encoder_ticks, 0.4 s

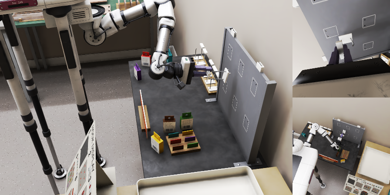R joints 2 111 112 124 155 104 -33, 672 -368 1046, 98 -15 -14, -13 3 -99, 15. Torso joints 653. Base. Camera 173 -1351 1769, 17 76 -62, 97 -26 -5
2071,3317,3326,3457,3811,3231,1675,15,653,0,0,2048

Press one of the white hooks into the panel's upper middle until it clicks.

2124,3342,3328,3397,3841,3251,1694,0,653,0,0,2048
